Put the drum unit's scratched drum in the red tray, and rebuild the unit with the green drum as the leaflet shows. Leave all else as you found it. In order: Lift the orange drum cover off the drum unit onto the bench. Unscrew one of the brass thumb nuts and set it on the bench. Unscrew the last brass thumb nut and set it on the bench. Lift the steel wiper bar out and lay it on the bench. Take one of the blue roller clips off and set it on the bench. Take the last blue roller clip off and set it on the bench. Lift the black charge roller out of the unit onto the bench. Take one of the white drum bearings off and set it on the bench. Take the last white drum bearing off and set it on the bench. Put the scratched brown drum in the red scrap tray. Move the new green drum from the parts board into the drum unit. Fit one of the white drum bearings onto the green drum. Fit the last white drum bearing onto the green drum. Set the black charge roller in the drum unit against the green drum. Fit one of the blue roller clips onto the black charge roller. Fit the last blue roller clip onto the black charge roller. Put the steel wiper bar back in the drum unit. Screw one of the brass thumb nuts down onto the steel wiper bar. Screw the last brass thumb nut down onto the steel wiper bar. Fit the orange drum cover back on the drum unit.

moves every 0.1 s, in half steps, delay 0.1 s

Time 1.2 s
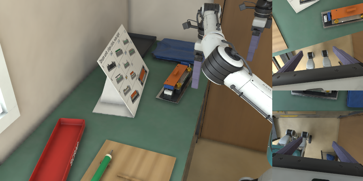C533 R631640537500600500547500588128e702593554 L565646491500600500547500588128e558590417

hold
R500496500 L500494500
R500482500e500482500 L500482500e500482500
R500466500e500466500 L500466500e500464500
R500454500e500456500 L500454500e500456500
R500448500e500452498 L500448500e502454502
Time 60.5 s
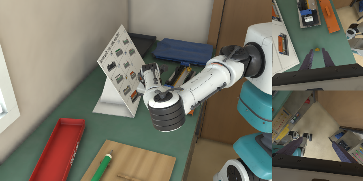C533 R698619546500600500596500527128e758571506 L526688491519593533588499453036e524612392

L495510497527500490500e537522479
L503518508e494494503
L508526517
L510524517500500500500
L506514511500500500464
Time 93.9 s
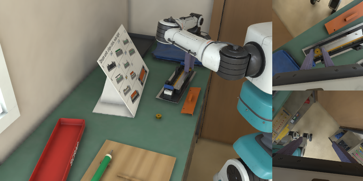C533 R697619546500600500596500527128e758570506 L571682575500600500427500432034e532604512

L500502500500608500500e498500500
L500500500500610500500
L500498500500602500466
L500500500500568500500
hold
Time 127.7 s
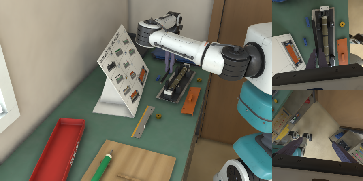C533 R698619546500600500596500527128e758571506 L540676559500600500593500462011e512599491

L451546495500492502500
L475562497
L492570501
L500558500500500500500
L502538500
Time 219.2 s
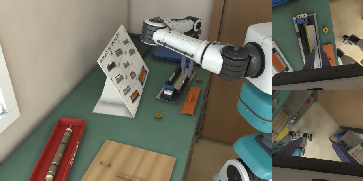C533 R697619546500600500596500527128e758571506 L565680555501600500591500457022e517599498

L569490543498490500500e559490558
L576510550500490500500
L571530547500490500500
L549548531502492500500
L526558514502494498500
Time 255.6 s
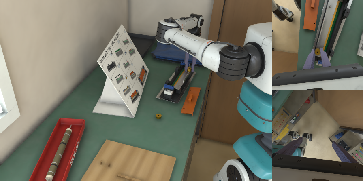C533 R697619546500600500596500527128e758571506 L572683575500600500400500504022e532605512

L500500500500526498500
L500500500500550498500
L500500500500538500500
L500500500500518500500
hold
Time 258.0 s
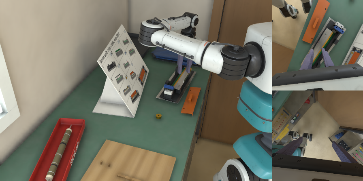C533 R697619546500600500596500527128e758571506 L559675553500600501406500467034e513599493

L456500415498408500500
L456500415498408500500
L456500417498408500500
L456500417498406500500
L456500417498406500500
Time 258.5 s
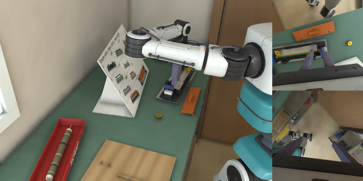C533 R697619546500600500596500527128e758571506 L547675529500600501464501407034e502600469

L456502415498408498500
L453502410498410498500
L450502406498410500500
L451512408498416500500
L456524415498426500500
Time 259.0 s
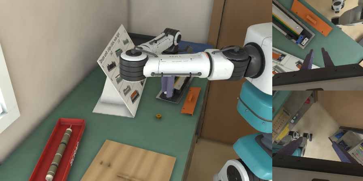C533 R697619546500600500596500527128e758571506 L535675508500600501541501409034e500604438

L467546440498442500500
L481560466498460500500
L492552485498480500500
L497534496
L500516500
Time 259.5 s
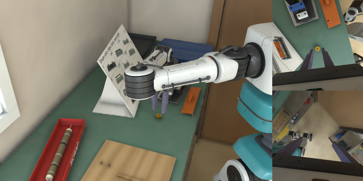C533 R697619546500600500596500527128e758571506 L526687492500600500583500444034e504606421

L502504500500500500500
hold
hold
L498508500
L500518500
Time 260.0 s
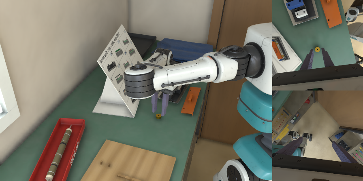C533 R697619546500600500596500527128e758571506 L527689492500600500583500445034e504606422

L500526500
L500528502
L500522500
L500512500
L500506500
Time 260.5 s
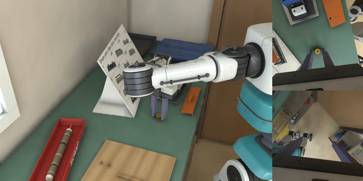C533 R697619546500600500596500527128e758571506 L526695492500600500583500445034e503606424

hold
hold
L500498500500500500466
hold
hold
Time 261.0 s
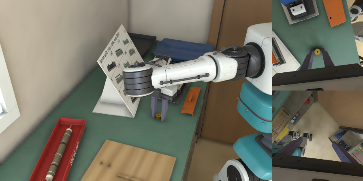C533 R697619546500600500596500527128e758571506 L526696492500600500583500445034e503606424

hold
hold
hold
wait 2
L500488500
L500470502
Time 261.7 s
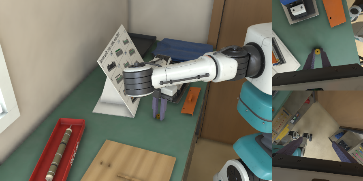C533 R697619546500600500596500527128e758571506 L526695492500600500583500445022e503606424

L502442502500490500500
L505422505498476500500
L516422526498456500500
L529436548500438500500
L540460567500424500500
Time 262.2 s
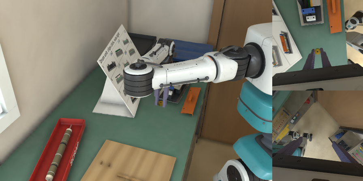C533 R697619546500600500596500527128e758571506 L529678496499600500594501467022e503606424

Re502500500 L545484576500416498500e479482608
L546496580500412498500
L544498581502412500500
L547502578502412500500
L550500582502412500500
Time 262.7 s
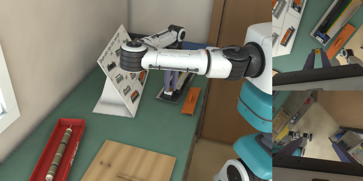C533 R697619546500600500596500527128e758571506 L541675516499600499590501544022e499602452

L550502584502418500500e520486602
L548506580502430500500
L535514560502450500500
L521522537502472498500
L508522517502488498500
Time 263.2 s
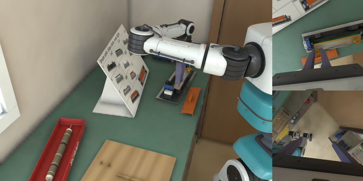C533 R698619546500600500596500527128e758571506 L553677535500600499548501588022e505599478

L501516506502496500500
L500510498
L500504498
hold
hold
hold
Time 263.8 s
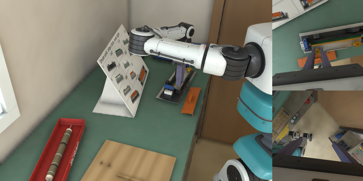C533 R697619546500600500596500527128e758571506 L553680537500600500545500589022e506601480

L500500500
L502502500
L502506498
L500510498
L500512500
L500510500
hold
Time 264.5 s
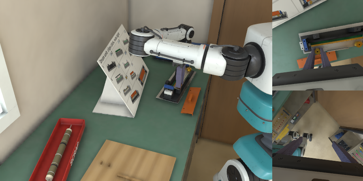C533 R697619546500600500596500527128e758571506 L554682537500600500545500589022e506602480

hold
L500502500500544500500
L500502500500588500500e500496500
L500502500500604500500
L500502500500606500500
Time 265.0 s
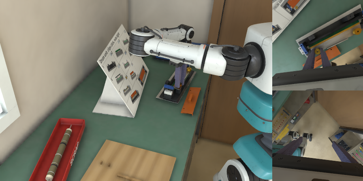C533 R697619546500600500596500527128e758571506 L554682536500600500577500564022e506602480

L500502500500606500500
L500502500500606500500e500496500
L502502500500606500500
L502502502500606500500
L502502502500606500500
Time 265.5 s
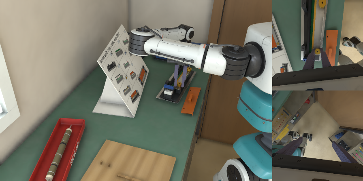C533 R697619546500600500596500527128e758571506 L553682536500600500598500480022e506601480

L502502502500606500500e503496504
L502502500500606500500
L504502499500606500500
L504502499500606500500
L504502499500606500500e500498502
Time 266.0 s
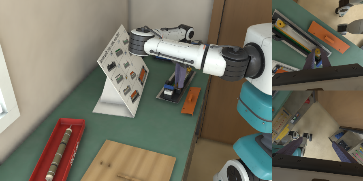C533 R697619546500600500596500527128e758571506 L553682537499600500527500404022e506602480

L504500499500606498500
L504500499500606498500
L504500497500606498500e500498498
L504500497500606498500
L504500497500606500500
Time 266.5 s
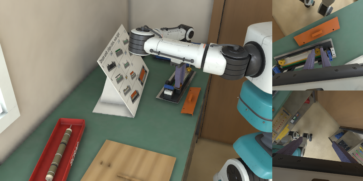C533 R697619546500600500596500527128e758571506 L553682537500600500434500425022e506601480

L504500497500606500500e500498500
L504500497500606500500
L503500495500604500500
L501500496498604500500
L501500496498600500512e500496500
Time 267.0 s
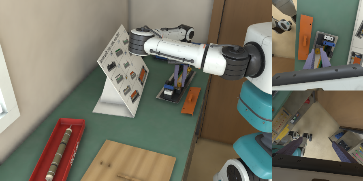C533 R697619546500600500596500527128e758571506 L553682537500600501401500513022e506601480

L501500496498568500500
L501500496498532500500
hold
L500500500500502500500
hold
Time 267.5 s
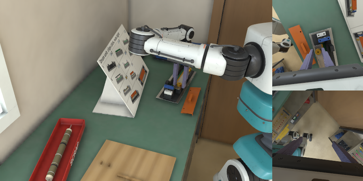C533 R697619546500600500596500527128e758571506 L554683536500600500415500553034e506601480

hold
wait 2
L500500500500456500500
L500500500500410500500
L500500500500392500500e500496500
L500498500500392500500
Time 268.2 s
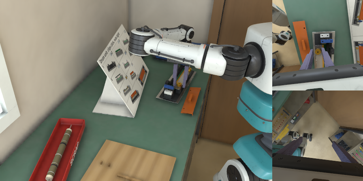C533 R697619546500600500596500527128e758571506 L554683537500600500403500523034e506602480

L500498500500392500500
L500500500500392500500
L500500500500392500500e500498500
L500500500500392500500
L500500500500392500500
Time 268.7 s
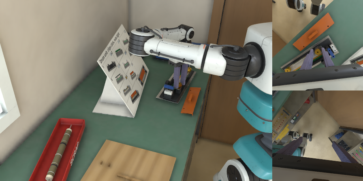C533 R697619546500600500596500527128e758571506 L554682537500600500429500430034e506601480

L500502500500392500500e500496500
L500500500500390500500
L500498500500392500500
L500500500500392500500
L500502500500392500500e500500502
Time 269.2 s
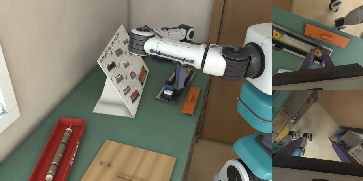C533 R698619546500600500596500527128e758571506 L554682537500600500523500403034e506601480

L500500500500392500500
L500500500500392498500
L500500500500392498500e502498502
L500500500500390500500
L500500500500392500500
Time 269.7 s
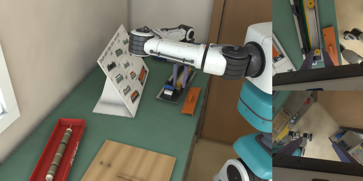C533 R697619546500600500596500527128e758571506 L554683537500600500595500468034e506601480

L500500498500392500500
L500500500500392500500e498498498
L500500500500392498500
L500500500500392498500
L500502500500392500500e500502500
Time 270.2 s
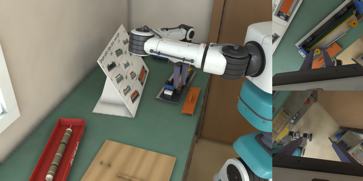C533 R697619546500600500596500527128e758571506 L554682537500600500577500564034e506602480

L500500500500392500500
L500498500500392500500e500496500
L500500500500390500500
L500500500500398500466
L500500500500432498500
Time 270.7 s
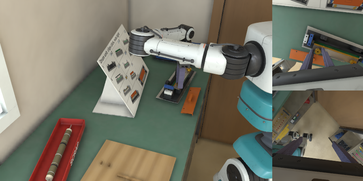C533 R697619546500600500596500527128e758571506 L554682537500600500485500599034e506602480

hold
Re500500498 L500500500500534500500e500494502
L502502498500584500500
L502502498500606500500
L502500498500608500500
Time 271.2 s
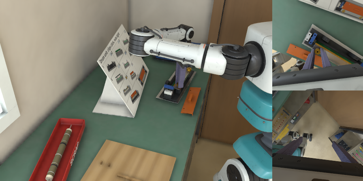C533 R697619546500600500596500527128e758571506 L553682537500600500475500597023e505602480

L502502498500608500500e500498500
L502502498500610500500
L502502500500610500500
L502500500500608500500e500496500
L502500500500608500500
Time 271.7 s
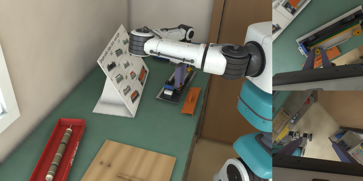C533 R697619546500600500596500527128e758571506 L553682537500600500569500572023e506602480

L502502500500610500500
L502502500500610500500e500498500
L502500500500608500500
L502500500500608500500
L502502500500608500500e500496500
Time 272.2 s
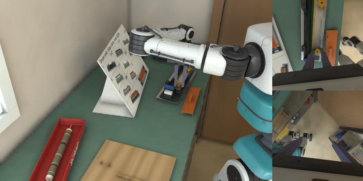C533 R697619546500600500596500527128e758571506 L553682537500600500598500479023e506602480

L502500500500608500500
L502500500500608500500
L502500500500608500500
L502502500500610500500e498500498
L502500500500610500500
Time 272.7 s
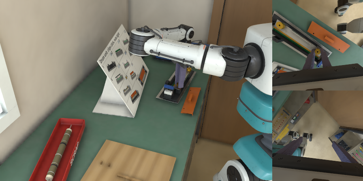C533 R697619546500600500596500527128e758571506 L553682537500600500524500403023e506602480

L502500500500608498500e500494498
L502500498500608498500
L502500498500608500500
L502500498500608500500
L502500498500608500500e500498500
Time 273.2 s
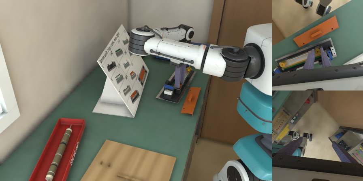C533 R697619546500600500596500527128e758571506 L553683537500600500430500429023e506601480

L502500498500610500500
L502502498500610500500
L502500498500608498500e500494498
L502500498498602500511
L502500500500568500500
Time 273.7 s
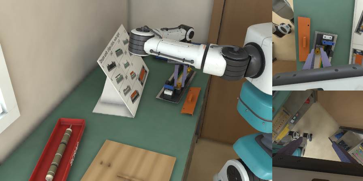C533 R697619546500600500596500527128e758571506 L553683537500600501401500513023e506601480

L502500500500532500500
L502500500500512500500
hold
L500500502
hold
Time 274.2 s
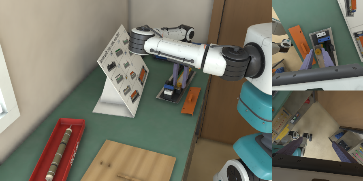C533 R698619546500600500596500527128e758571506 L554683536500600500416500554034e506601480

hold
L500500500
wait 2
L500500500500454500500
L500500500500410500500
L500500500500394500500e500496500
L500500500500392500500
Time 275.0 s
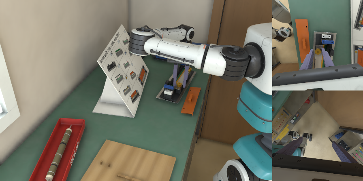C533 R697619546500600500596500527128e758571506 L554683537500600500401500514034e506601480

L500500500500390500500
L500500500500390500500
L500500500500392500500e500496500
L500500500500392500500
L500500500500392500500
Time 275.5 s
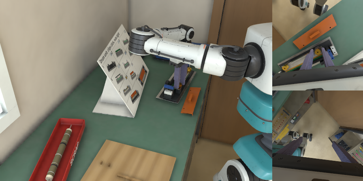C533 R697619546500600500596500527128e758571506 L554683537500600500429500429034e506601480

L500500500500392500500
L500500500500392500500e500500500
L500500500500392500500
L500500500500392500500
L500502498500392500500e500498500
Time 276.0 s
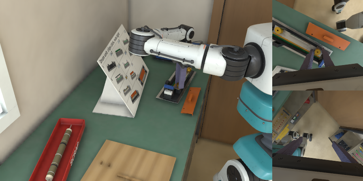C533 R697619546500600500596500527128e758571506 L554683537500600500523500403034e506601480

L500500500500392500500
L500498500500392500500
L500500500500392500500
L500500500500392498500e500498498
L500502500500392498500
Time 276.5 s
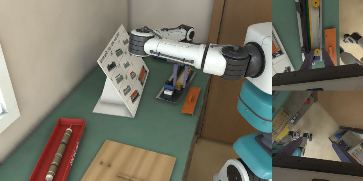C533 R697619546500600500596500527128e758571506 L554683537500600500598500478034e506602480

L500500500500390500500
L500500500500390500500e503498504
L500500500500392500500
L500498500500392500500
L500500500500392498500
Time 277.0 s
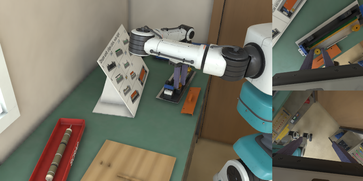C533 R698619546500600500596500527128e758571506 L554683537500600500569500572034e506602480

L500500500500392498500e497498496
L500500500500392500500
L500502500500392500500
L500502500500398500466
Re500500498 L500500500500432500500e500496500
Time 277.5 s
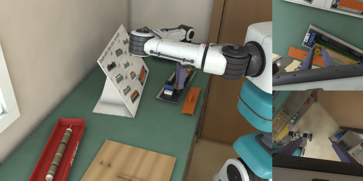C533 R698619546500600500596500527128e758571506 L554683537500600500476500597034e506602480

hold
L500498500500534500500
L500500500500582500500
L500500498500606500500
L500500498500610500500e502494502
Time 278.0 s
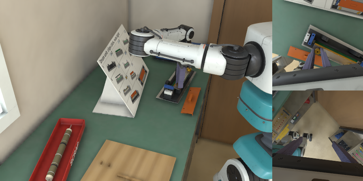C533 R697619546500600500596500527128e758571506 L554683537500600500494500600023e506602480

L500500498500608500500
L500500500500608500500
L500500500500608500500
L500500500500608500500e503496504
L500500500500608500500
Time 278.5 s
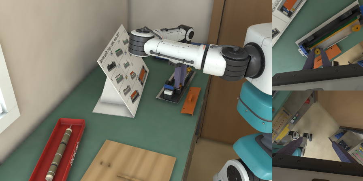C533 R697619546500600500596500527128e758571506 L553683537500600500582500557023e506602480

L500500500500610500500
L502500500500610500500
L502500500500608500500e503496504
L502500500500608500500
L502500500500608500500
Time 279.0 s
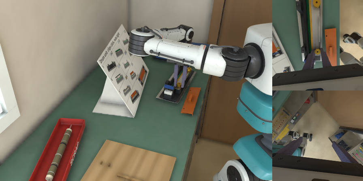C533 R697619546500600500596500527128e758571506 L553683537500600500592500460023e506602480

L502500500502608500500e500498500
L502500500502608500500
L502500500500610500500
L504500499500610500500
L504500499500608500500e500496500
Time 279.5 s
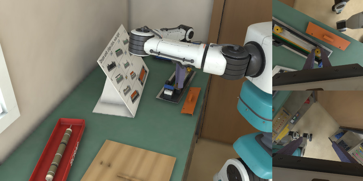C533 R697619546500600500596500527128e758570506 L553683537500600500513500401023e506602480

L504500499500608500500
L504500497500608500500
L504500497500610500500e497496496
L504500497500610498500
L502500500500608500500
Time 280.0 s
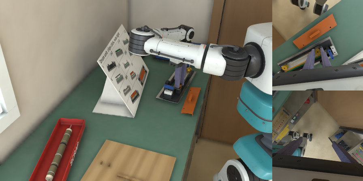C533 R697619546500600500596500527128e758571506 L554683537500600500423500437022e506601480

L500500500500608500500e500500500
L502500500500608500500
L502500500500608500500
L502500500500602500512e500496500
L502500500500570500500
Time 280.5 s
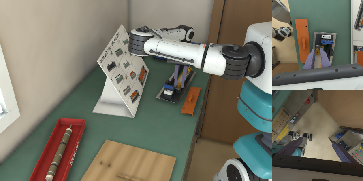C533 R697619546500600500596500527128e758570506 L553683537500600500405500532022e505602480

L502500500500534500500
hold
L500500500500502500500
hold
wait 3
L500500500500454500500
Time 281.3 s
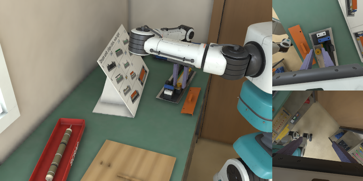C533 R697619546500600500596500527128e758570506 L554683536500600500416500554034e506601480

L500500500500410500500
L498500500500394500500e500500500
L500500500500392500500
L500500502500390500500e503496504
L500500500500392500500
